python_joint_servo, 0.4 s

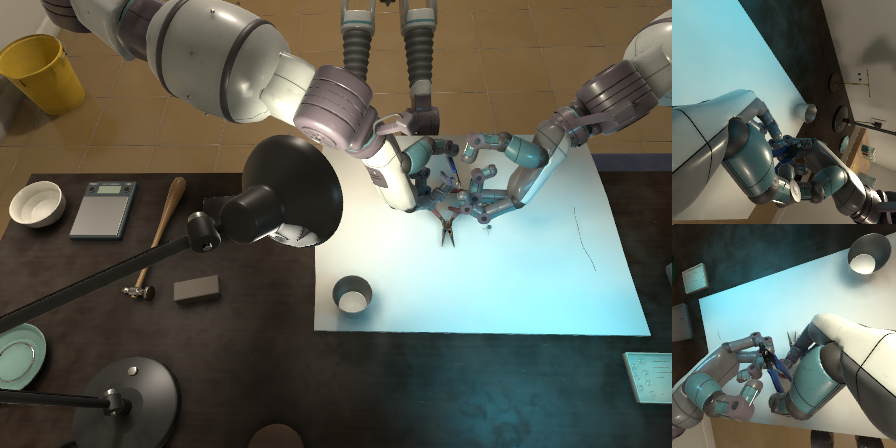R joints 135 42 -101 108 -65 54 -82, 661 56 150, -50 77 -40, 56 -7 -83, 27, tips 22 24 153, 22 89 155, 9 55 82. L joints 107 65 -78 121 102 -32 114, 686 71 169, -1 -100 -1, -57 0 82, 27, tips 25 -25 133, 25 -91 135, 9 -54 93. Torso joints 275. Camera 1100 -86 741, -50 -5 -87, -3 100 -5
right.servo_j([2.351, 0.730, -1.764, 1.888, -1.130, 0.935, -1.430])
right.gripper.move(0.027)
right.move_thumb(0.022, 0.024, 0.153)
right.move_index(0.022, 0.089, 0.155)
right.move_middle(0.009, 0.055, 0.082)
left.servo_j([1.875, 1.143, -1.362, 2.111, 1.777, -0.552, 1.987])
left.gripper.move(0.027)
left.move_thumb(0.025, -0.025, 0.133)
left.move_index(0.025, -0.091, 0.135)
left.move_middle(0.009, -0.054, 0.093)
torso.move(0.275)

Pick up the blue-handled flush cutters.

right.servo_j([2.367, 0.788, -1.766, 1.923, -1.133, 0.979, -1.469])
right.gripper.move(0.012)
right.move_thumb(0.023, 0.028, 0.153)
right.move_index(0.022, 0.083, 0.154)
left.servo_j([1.835, 1.212, -1.309, 2.089, 1.910, -0.597, 1.826])
left.gripper.move(0.029)
left.move_thumb(0.025, -0.024, 0.133)
left.move_index(0.025, -0.092, 0.135)
left.move_middle(0.009, -0.054, 0.092)
torso.move(0.273)
